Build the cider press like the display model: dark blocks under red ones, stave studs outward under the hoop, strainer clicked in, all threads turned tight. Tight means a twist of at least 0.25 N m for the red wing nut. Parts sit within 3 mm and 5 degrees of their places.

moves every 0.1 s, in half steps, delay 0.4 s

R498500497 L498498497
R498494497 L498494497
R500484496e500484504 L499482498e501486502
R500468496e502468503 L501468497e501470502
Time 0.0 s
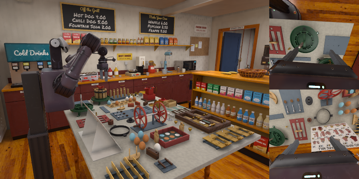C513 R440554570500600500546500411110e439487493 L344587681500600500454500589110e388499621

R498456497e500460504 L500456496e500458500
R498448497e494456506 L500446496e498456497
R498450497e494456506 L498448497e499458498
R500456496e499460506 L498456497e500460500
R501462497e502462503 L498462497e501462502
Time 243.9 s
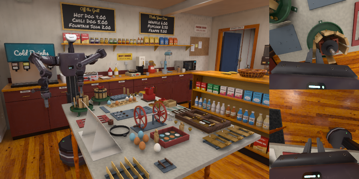C513 R307617595500600500434500576018e264513649 L356609684500600500520500402010e408504724

L501500502
hold
R500498504
hold
hold
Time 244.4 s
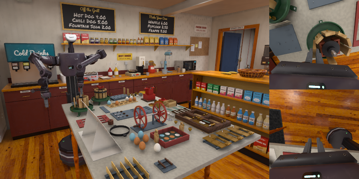C513 R307617595500600500435500576018e264513649 L356611684500600500520500402010e408505724

hold
R501498506 L502498503
R504496507 L503498505
hold
L502498503
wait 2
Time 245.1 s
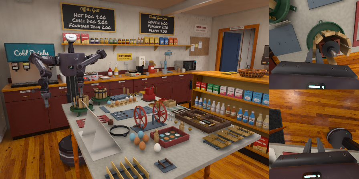C513 R307617596500600500435500576018e264513649 L356611684500600500520500402010e408505724

L498504501
L497512499
L498514501498500501500
L501512502
L502516503
L499520503e494510490
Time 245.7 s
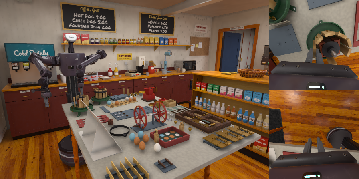C513 R307617596500600500435500576018e264513649 L356612684500600500520500402010e408506724

L500520504e494508490
L502518503
L502512503
hold
hold
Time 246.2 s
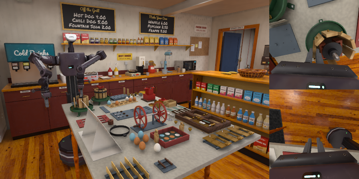C513 R307616596500600500435500576018e264512649 L356617683499600499520500402010e408508722

L502502503500500500510
L502502503500500500508
hold
hold
L499498503
L498486504
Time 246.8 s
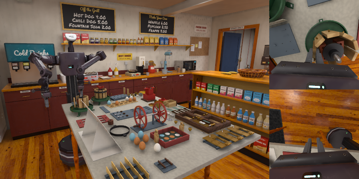C513 R307616596500600500435500576018e265512649 L356619683499600499520499402010e407509722

L498470504
L500454504
L502440503
L502444503
L501458502
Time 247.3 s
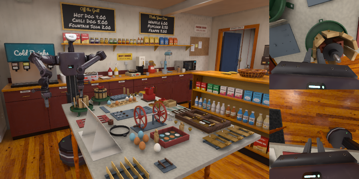C513 R307617596500600500435500576018e265512649 L356617683499600499520500402018e407509722

L499476503
hold
L501498502
hold
hold
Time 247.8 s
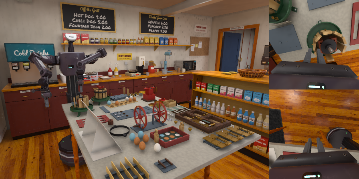C513 R307616596500600500435500576018e265512649 L356604683499600499520499402018e409502725

hold
B499504503
B498512508
B497521513
L508498509 B495530519
B493538525
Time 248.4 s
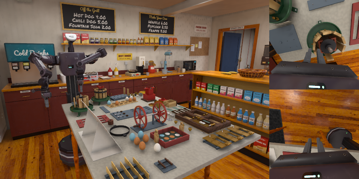C513 R307617596500600500435500576018e265512649 L356604683499600499520500402018e409502725

B491545530
B490551534
B489556538
B488560540
B487563542
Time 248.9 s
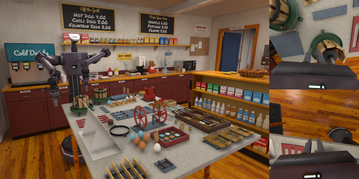C513 R327617605500600500430500572018e282512656 L371604695499600499526500403018e422501741

R499498506 B486565544
B486567545
B486566544
B487564543
B488561542
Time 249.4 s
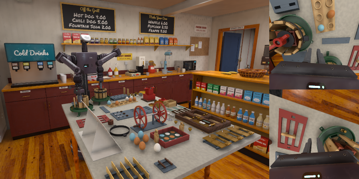C513 R374617632500600500421500561018e321512676 L404604728499600499540500408018e447501780

B489558539
B489553535
B491546531
B492539527
B494532521
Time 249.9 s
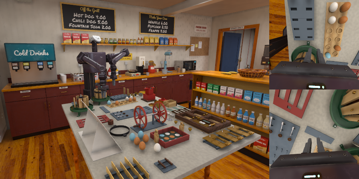C513 R423616672500600500411500546018e363512705 L436604772499600499555499416018e469501830

B496524515
B498515510
hold
hold
hold
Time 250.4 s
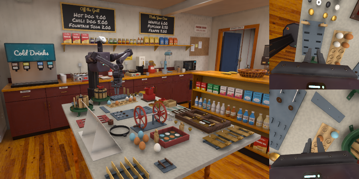C513 R451616703500600500407500536018e388512730 L453604804499600498564499423018e479501865

hold
hold
hold
hold
hold
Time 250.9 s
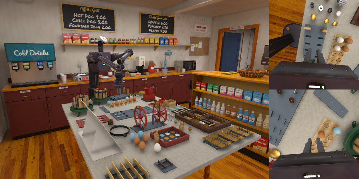C513 R454617707500600500406500534018e391512733 L455604808499600499565500424018e481502870

hold
hold
L507504503500484500511
L518512506500464500500
L528518507500444500500
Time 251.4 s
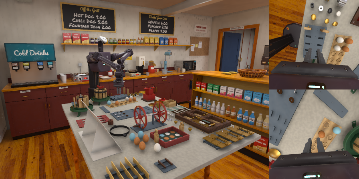C513 R455616708500600500406500534018e391512733 L455604808499600499565499424018e481501870

L534524505500428500500
L538528505500416500500e509534506
L543530504500408500500e508536505
L543530504500408500500e509536511
L542530507500410500500e506538506
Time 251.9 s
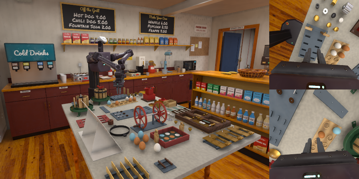C513 R454617707500600500406500534018e391512733 L458606808500600499582500443027e482505872

L539528506502418499500
L533524503500430500500
L521524504500452500500
L510520505500472500500
L502512503
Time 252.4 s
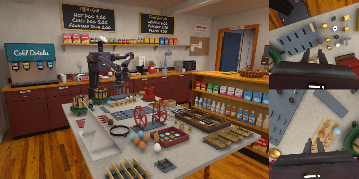C513 R454617707500600500406500534018e391512733 L470615809500600500597500524029e485515875

hold
hold
L499498503
hold
hold
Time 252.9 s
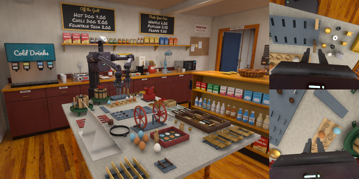C513 R455617707500600500406500534018e391512733 L476621809500600500580500561029e485521876

L499518503500498500500
L502536503
L502538503
L499530503
L498518504
hold
L499498503
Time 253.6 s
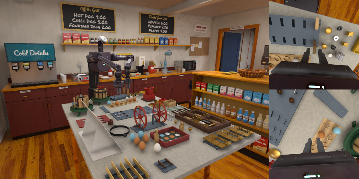C513 R455617707500600500406500534018e391512733 L476625809500600501579500561029e485523875

L499498503500500500471
hold
hold
hold
hold
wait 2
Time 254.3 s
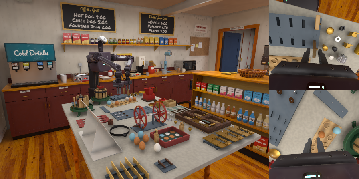C513 R455617707500600500406500534018e391512733 L476630809500600501579500561029e485526874

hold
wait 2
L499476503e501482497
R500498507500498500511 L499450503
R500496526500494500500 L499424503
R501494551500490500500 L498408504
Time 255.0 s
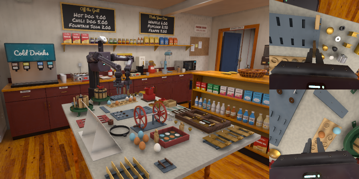C513 R455617707500600500406500534018e391512733 L476630809500600501579500561010e485526874

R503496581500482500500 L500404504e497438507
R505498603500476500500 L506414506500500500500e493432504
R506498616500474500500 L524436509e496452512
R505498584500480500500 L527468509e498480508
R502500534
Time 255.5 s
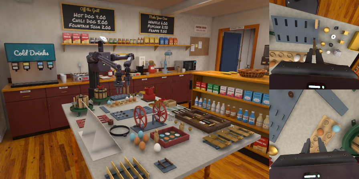C513 R455616715500600500404500529029e390511733 L476612809500600500579500561007e485518877

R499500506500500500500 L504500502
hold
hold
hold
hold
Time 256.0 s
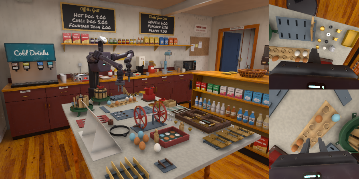C513 R457616734500600500401500513029e391508734 L481601810500600500579500561000e485507880

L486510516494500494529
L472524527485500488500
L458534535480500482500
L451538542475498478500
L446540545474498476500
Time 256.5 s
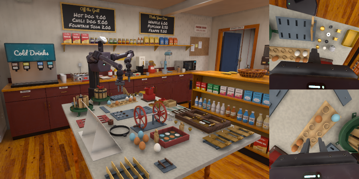C513 R456617734500600500401500513029e391508734 L480601810501600500579500561000e485507880

L446540543475500478500e505528535
L458546531477500481500e504534518
L473550517482498485500e505554516
L490548504490498492500e502562515
L504538495495500496500
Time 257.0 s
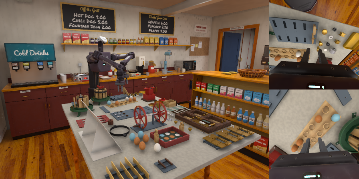C513 R456616734500600500401500513029e391508734 L468611821519596479579498562029e487513893

L507522496
hold
hold
hold
hold
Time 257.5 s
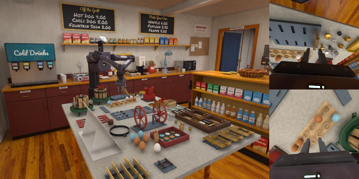C513 R456617734500600500401500513029e391508734 L464623823528591469578497563029e488525897

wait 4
L497498499
hold
hold
hold
L502510496503498505500
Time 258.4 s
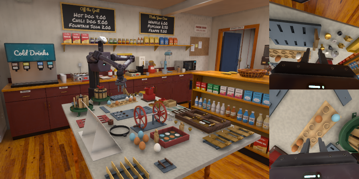C513 R456617734500600500401500513029e391508734 L464624823528591468578498562029e488525897

L506522491505496509500
L508524490504498507500
L507522493
L504520495
L501516497
L502508499
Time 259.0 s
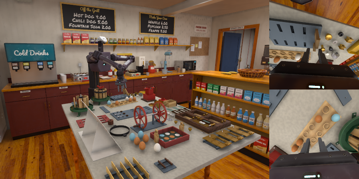C513 R456616734500600500401500513029e391508734 L465626821526592471577499564029e488526895

L500502500500500500500
hold
hold
L499498503500500500471
hold
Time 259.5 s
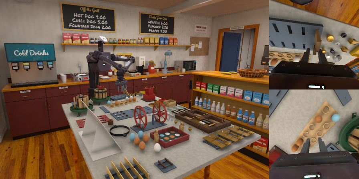C513 R456617734500600500401500513029e391508734 L467631820524593472577499564029e487529894

hold
hold
hold
hold
hold
hold
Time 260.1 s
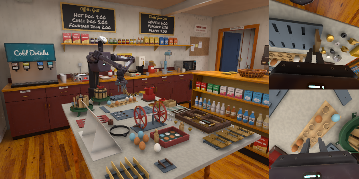C513 R456617734500600500401500513029e391508734 L467631820524593472577499564011e487529894

L504490495510500508500
L510482489520502518500
L514478484528502523500
L517474482535502526500e495472435
L520474478538502528500
L522474475539502530500
L520480476538502531500e469484392
